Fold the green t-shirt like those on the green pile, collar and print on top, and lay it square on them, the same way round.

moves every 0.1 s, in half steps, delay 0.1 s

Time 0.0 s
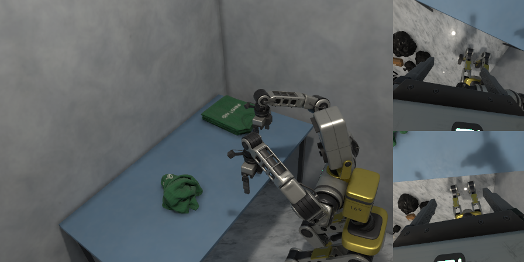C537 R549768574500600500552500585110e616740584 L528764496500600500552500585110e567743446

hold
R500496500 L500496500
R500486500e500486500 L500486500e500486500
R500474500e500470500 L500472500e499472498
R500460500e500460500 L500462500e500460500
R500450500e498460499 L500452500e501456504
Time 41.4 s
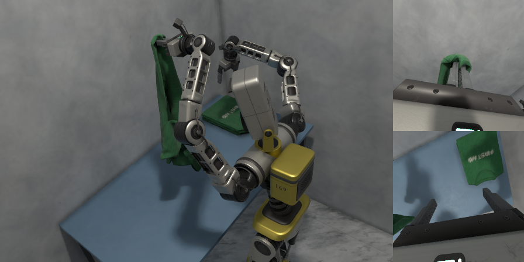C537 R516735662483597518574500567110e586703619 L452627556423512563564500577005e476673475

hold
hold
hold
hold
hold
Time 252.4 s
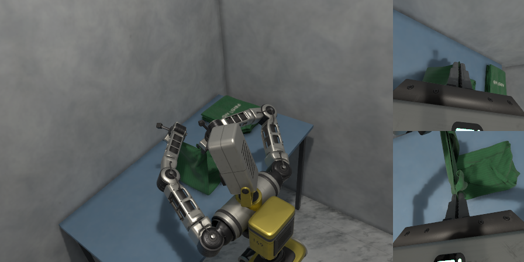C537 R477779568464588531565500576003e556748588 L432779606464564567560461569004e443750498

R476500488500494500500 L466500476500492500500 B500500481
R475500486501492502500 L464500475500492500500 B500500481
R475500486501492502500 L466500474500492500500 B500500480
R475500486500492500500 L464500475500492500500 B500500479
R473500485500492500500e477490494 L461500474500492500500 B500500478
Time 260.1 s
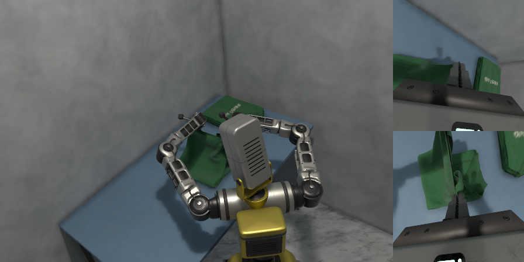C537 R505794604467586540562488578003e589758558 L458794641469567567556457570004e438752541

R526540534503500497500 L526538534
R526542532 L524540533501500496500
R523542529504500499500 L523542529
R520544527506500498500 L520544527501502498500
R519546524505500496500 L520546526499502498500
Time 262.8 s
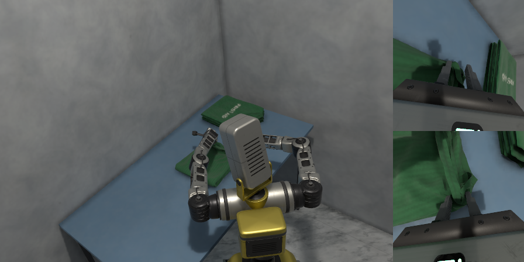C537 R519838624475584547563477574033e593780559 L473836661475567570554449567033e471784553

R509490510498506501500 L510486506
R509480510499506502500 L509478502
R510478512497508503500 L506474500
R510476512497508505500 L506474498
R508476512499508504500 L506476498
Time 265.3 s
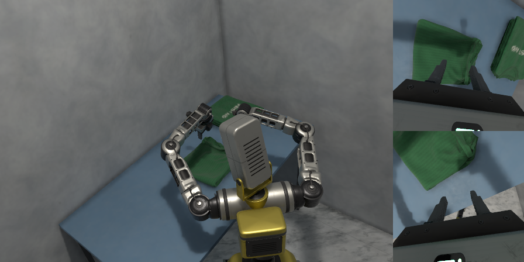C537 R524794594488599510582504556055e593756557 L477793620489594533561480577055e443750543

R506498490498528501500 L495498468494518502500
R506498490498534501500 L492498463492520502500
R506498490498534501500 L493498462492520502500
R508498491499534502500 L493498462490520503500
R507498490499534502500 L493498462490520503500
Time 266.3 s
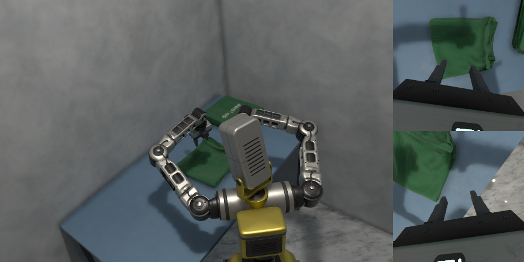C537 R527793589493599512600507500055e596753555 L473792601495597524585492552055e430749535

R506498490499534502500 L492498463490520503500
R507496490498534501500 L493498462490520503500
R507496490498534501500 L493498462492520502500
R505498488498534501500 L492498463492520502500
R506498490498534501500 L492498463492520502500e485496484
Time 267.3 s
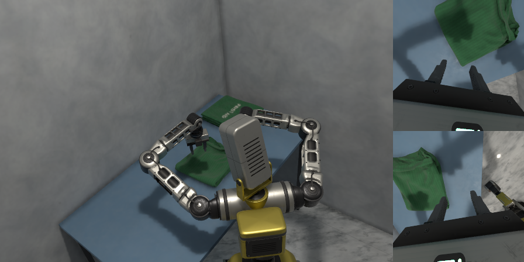C537 R530791583498599511584508446055e598749553 L470791583497599512598500522055e421749526

L500500500
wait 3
R499502498
hold
R500500500
hold
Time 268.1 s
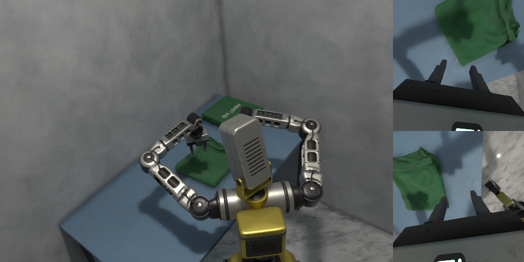C537 R530791583498599511584508446055e598749553 L470791583497599512597500522055e421749526

hold
B500500497
B499500490
B499500478
L502500499 B498500466
B497500456
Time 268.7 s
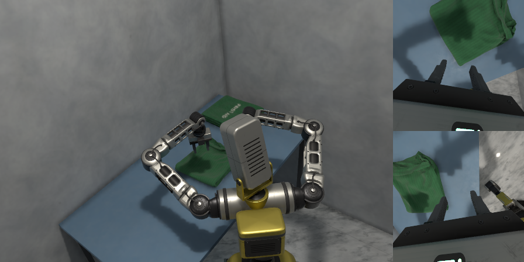C537 R535791583498599511581508442055e601749551 L475791585498599512598500518055e423749530

R502500499 L502500499500502500500 B497500447
L502500499 B497500439
L502500501 B496500432
R502500499 B496501427
B496501424
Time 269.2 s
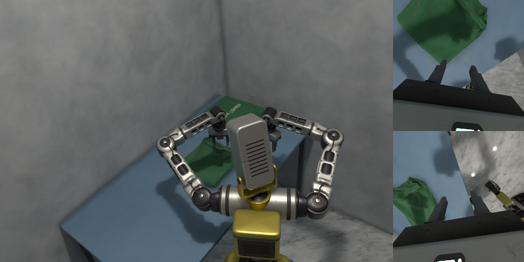C537 R560791577501599511566508426055e616749532 L503791592501599512600500495055e438749549

B496500422
B495500423
B495500425
B496500429
B497500435
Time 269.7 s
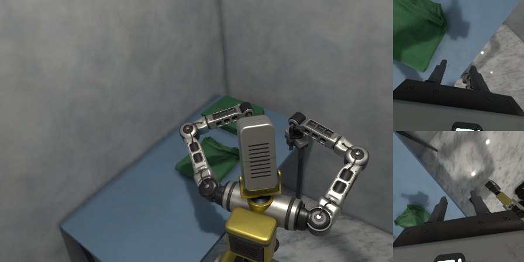C537 R589791560504599511542508410055e631749502 L539791592504599511594500466055e464749569

B497500442
B497500450
B497501460
L498500501 B498501471
R499500502 B499500483
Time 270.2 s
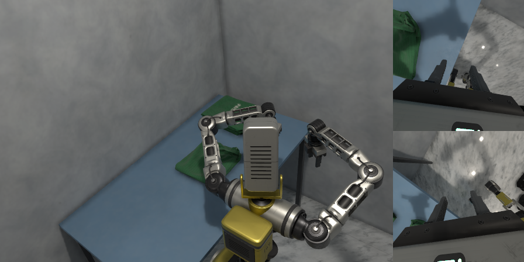C537 R606791545506599510524508403055e635749478 L562791586506599510586500449055e486749579

R497500503 L496500501 B501499493
L498500501 B505500499
B513500501
B522500500
B531500500
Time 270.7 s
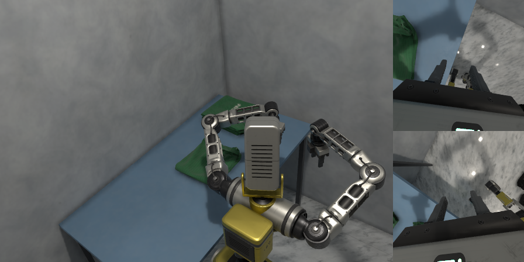C537 R609791547506599510522508403055e636749477 L566791588507599510585500447055e491749582

L502502501 B539500500
B547500500
B553500499
R502502501 B558500499
B562500500
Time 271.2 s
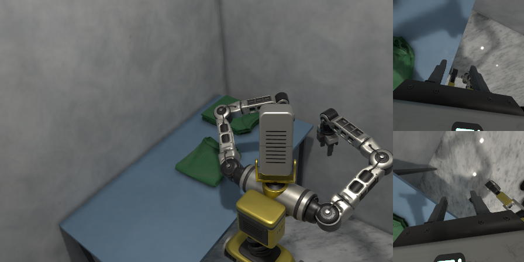C537 R625791565506599510522508403055e651749494 L582791607507599510585500447055e506749599

B565500500
B568500500
B569500500
B569500500
B568500499
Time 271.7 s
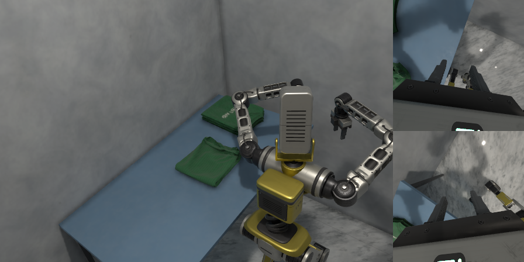C537 R650791593506599510522508403055e675749521 L607791634506599510585500447055e530749626

B566500499
B563500500
B558500500
B552500500
B546500500
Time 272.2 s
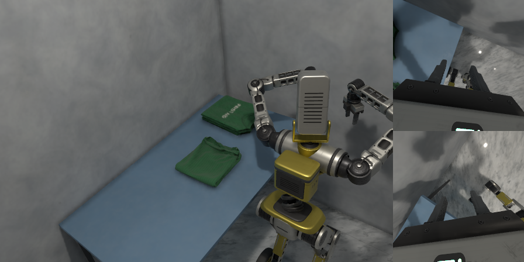C537 R673791618506599509522508403055e698749547 L630792660506599510585500447055e553749652

B539500500
B531500500
R499498498502500499500 B523500500
B514500500
B506500500
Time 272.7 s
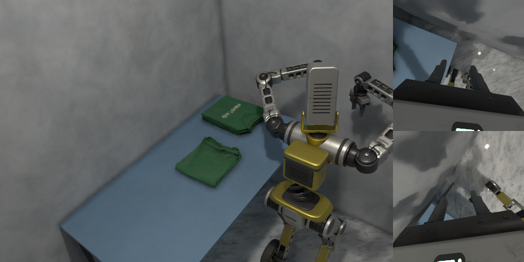C537 R685791632506599510522509403055e712749562 L642791673506599510585500447055e566749667

B501500503
B501500510
B502500518
B503500526
R498500501 L498500501500498500500 B504500533
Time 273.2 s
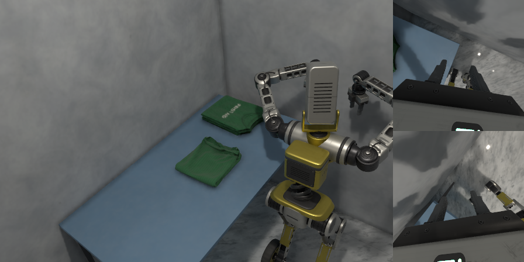C537 R682791635506599511525509404055e713749566 L638791675506599510587500450055e564749667

R498500501 B505500540
B506500546
B507500552
R498500501 L498500501 B507500558
B508501563
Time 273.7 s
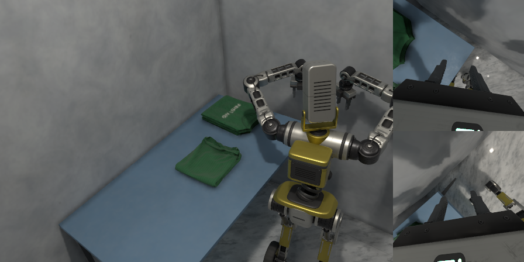C537 R670791648504599511539509409055e711749585 L620791681504599511593500464055e548749662

R498500501 B508501568
B509501572
B509500576
B509500578
B509501580
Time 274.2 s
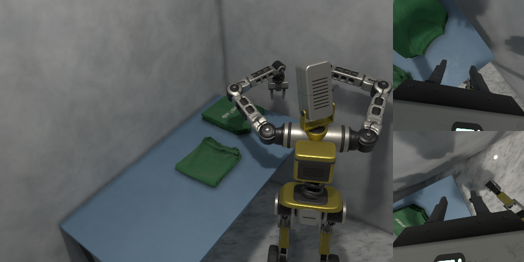C537 R645791666501599512562509422055e701749616 L588791685501599512599500490055e524749647

B510501582
L498500501 B510501584
B510501584
B510501583
B510500581
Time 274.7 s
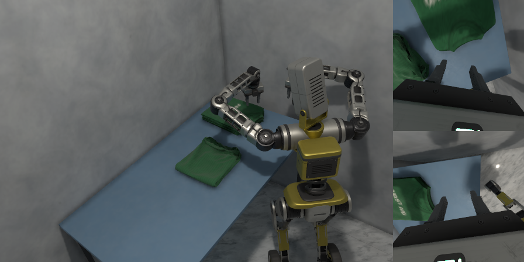C537 R607791678497599512585509448055e679749647 L547791676497599512597500524055e501749622

B509500579
B509501577
B509501574
B508501570
B508500565
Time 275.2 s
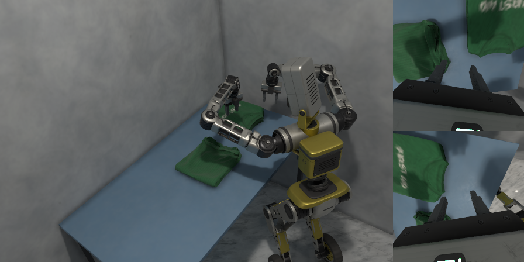C537 R573791678494599510596508475055e651749669 L516791659494599510586500552055e488749592

L502500499 B507500560
B507500555
B506501550
B505500543
B504500536
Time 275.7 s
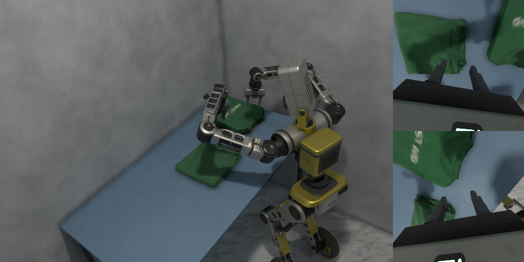C537 R549791671492599509600509496055e626749680 L498791640492599509573500569055e484749569

R502500501 L502498501 B503500529
B503500522
B502500514
R502500501 L501500502 B501500507
B503500502
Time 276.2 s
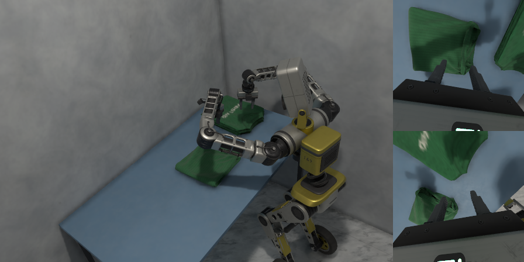C537 R540791667491599508600509504055e614749683 L492791632491599508567500575055e484749558

B509500500
B512500500
hold
hold
hold
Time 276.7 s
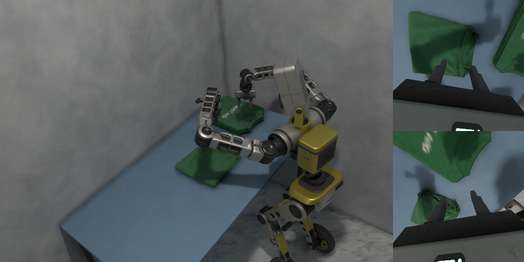C537 R538792671491599508600509504055e611749686 L489792635491599508566500575055e482749561

hold
hold
hold
R499500498500502500500 L501500502
R498506494499516502500 L494508510498500499500
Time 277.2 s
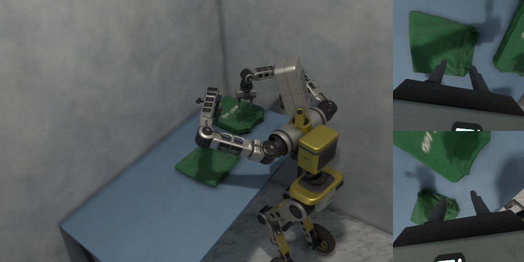C537 R538791670491599508600509505055e611749686 L490791635491599508566500575055e482749560

R497510488495530504500 L489516520496500499503
R496514485493538504500 L488520524496498499500
R495514483493538506503 L489520526498498499500
R497512482495538505500 L488518524498498499500
R498512484495538504500 L488518524496500499500
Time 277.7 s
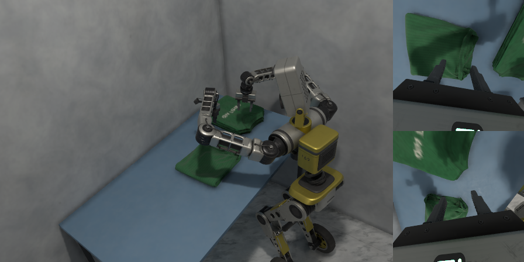C537 R537794667490599506597512478058e611750686 L487795640492600505566502575058e483750566

R496512485493538504500 L488518524496500499500
R496514485493538506500 L488518524498498499503
R495514483495538505500 L488518524497498497500
R498512484495538504503 L488518524
R496512485493536504500 L488520524496500499500
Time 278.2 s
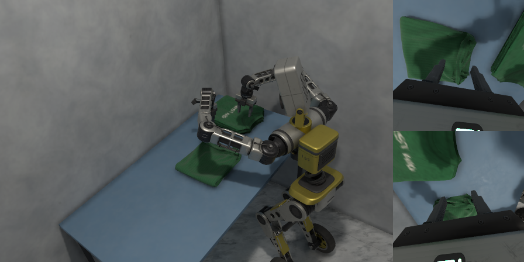C537 R536798662487599506580514441058e610750685 L484800647494600501565503576061e484753574

R496512485493536506500 L488520524496498499500
R496514485495538505500 L488518524496498499500
R496512485495538505500e499492496 L488518524496500499503
R496512485493538506500 L489518526498500499500
R496514485493538504503 L488520524498498499500
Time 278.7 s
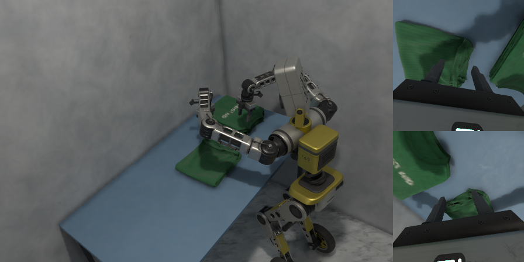C537 R535801658484599505554513417061e610749685 L480806654496600496564506576064e487755583

R492522479492538502500 L492520517
R488528472492536502500 L499524511496500501500
R485530469493536504500 L502526508
R485530471493536504500 L503526510498500501500
R485532471490536503500 L500526508498500501500
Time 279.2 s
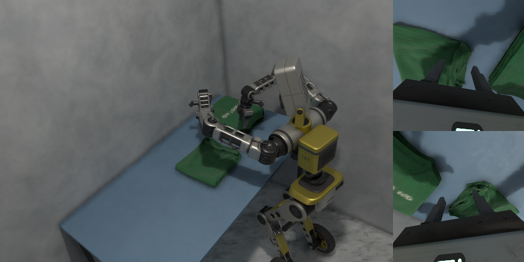C537 R532808651483598504521508402064e606750683 L479812658496600494564507577064e489759589

R485532471490538503500 L500526508496500501500
R485530471492538502500 L502524508
R485530469493536504503 L502526508498500499503
R483532469493536504500 L500526508498500499500
R485532471490536503500 L503526510498500501500
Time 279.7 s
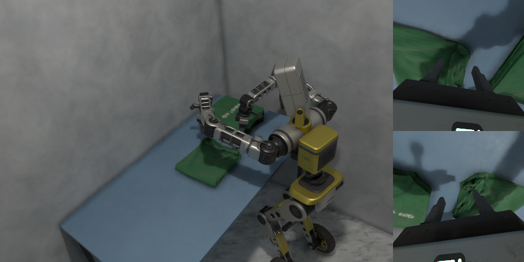C537 R528817643481598503486500401067e599753681 L480819660496600491564509576067e491762593

R486530473490536503500 L503524510498500501500
R485530471493536504500 L503524510498500501500
R485532469493538504500 L500526508496500501500
R484532471492538502500e474506480 L500526506
R484530471490536503500 L502526508498500501500
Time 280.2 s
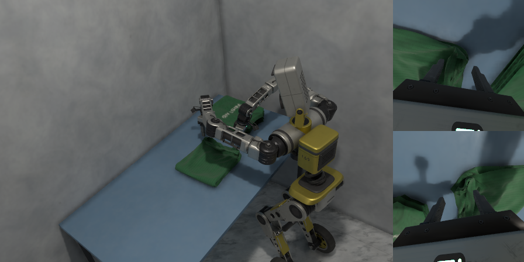C537 R525824635479598502456493411067e593756677 L480825662496599489564512576067e493766597

R486528473492534502500 L502524508498500501500
R493518483494522502500 L502514506
hold
hold
hold
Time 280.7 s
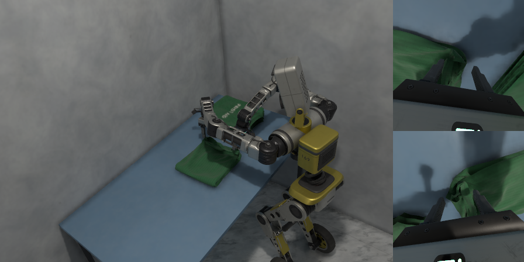C537 R522830630478598501436487424067e588758673 L480830663495599487564513576067e495769600

R498520501498498501503 L500520500496500501503
R498538501494498502505 L502540499495500504504
R499546502494500502500 L504548499495500504500
R498542501494500502500 L501542498497500503500
R498530501 L501532498497500503500
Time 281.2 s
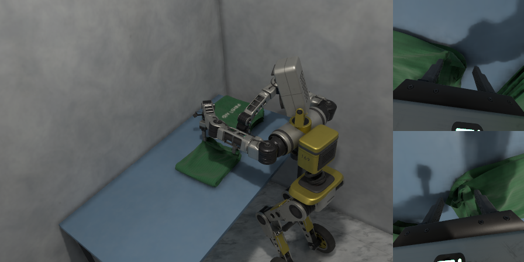C537 R522838630478597498437484424072e588762674 L481838663493598484563517576071e496772602

R498518501 L500520500
R500512500 L500512500
R500512500 L500512500
R500512500 L500512500
R500512500 L500510500
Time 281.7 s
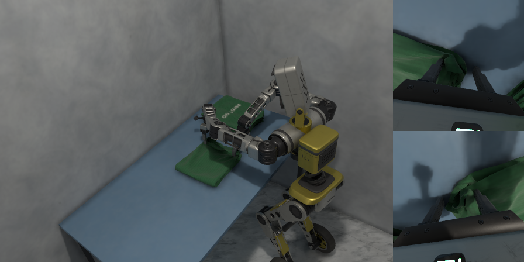C537 R521843631477597497437483424072e587766675 L481843663492598483563518575071e497775603

L500506500
R500502500
hold
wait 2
R499502498501500498493 L499502498503500497494
R496504495505500495487 L497504497507500496488
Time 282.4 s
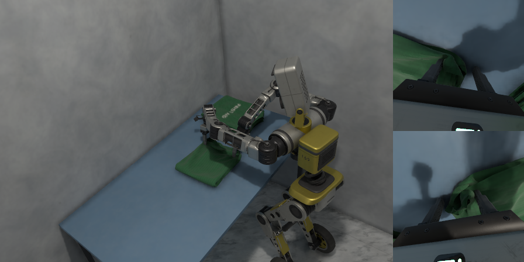C537 R521844631477597497437483424071e587767675 L481844663492598483563518575071e497776603

R494504493 L495504495
R495502495500500500494 L494502493500500500494
R496500495497500503500 L496502495496500501500
R496500495497500503490 L496502495497500503492
R495500495497500503490 L496502495497500503500
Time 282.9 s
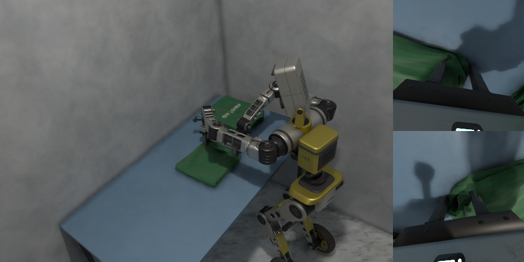C537 R520844629479598498437484424053e585767673 L480845662494599485563516576053e495776601

R495502495497500503497 L495500495497500503494
R495500495497500503500 L495500495495500504500
R496500495497500503500 L496500495495500504500
L497502497
hold
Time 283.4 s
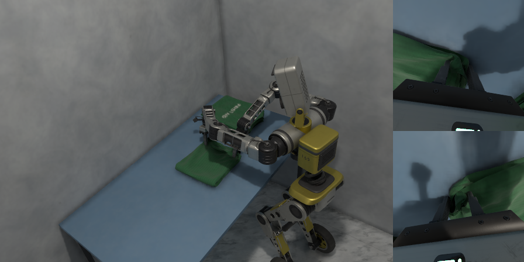C537 R519844628476597495437480425040e586768673 L479844660490598480563521575039e496776601

hold
L499500498500500500503
hold
hold
L498502501500500500497
hold
